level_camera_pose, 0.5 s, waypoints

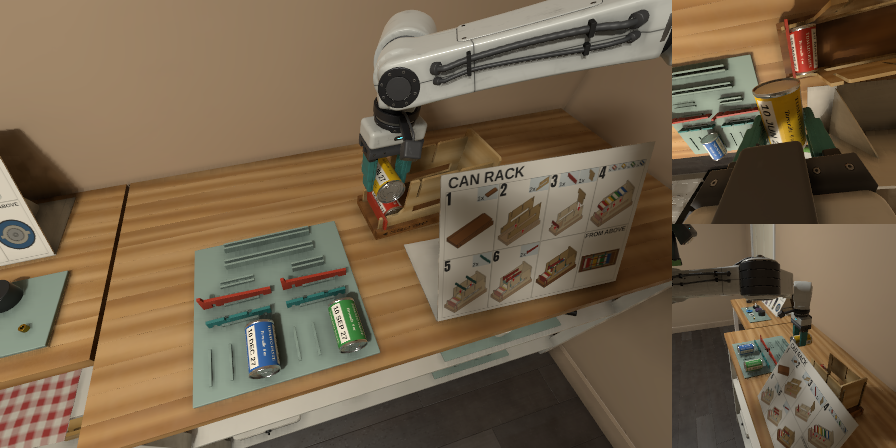R 90 392 415, 0 100 0, 95 1 30, 54. Base. Camera 605, 0 79 62, 100 0 0
R523598354500600500595501530054 B500500500

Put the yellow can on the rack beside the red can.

R549601379500600500595500532042
